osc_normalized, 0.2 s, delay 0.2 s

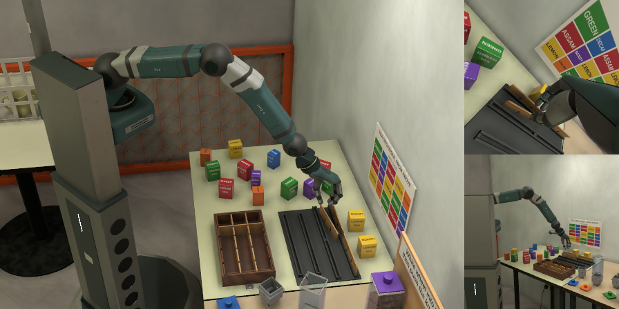R 391 -600 104, -16 -11 -98, 69 -72 -3, 14, tips 15 32 124, 21 61 126, 4 61 125. Base. Camera -827 -1345 1356, 58 55 -60, 68 -73 -2

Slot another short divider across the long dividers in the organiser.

[0.020, -0.014, -0.084, -0.005, 0.014, 0.013, 0.70, 0.000, 0.000, 0.000, 0.000, 0.000, 0.000, 0.000, 0.000, 0.000, 0.000, 0.000, 0.000]
